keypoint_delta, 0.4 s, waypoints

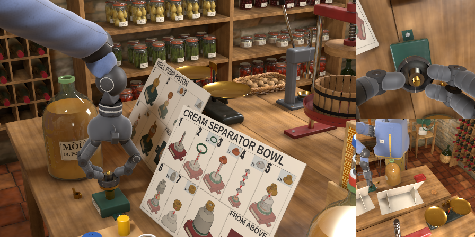R -194 633 1147, -9 100 -2, -97 -9 -22, 28, tips 0 -26 158, 15 25 160, -15 25 160. Base. Camera 729, -1 38 92, 100 2 0

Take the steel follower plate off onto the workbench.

R500501500492499498510501502t500505501i500495500m500495500 B500500500
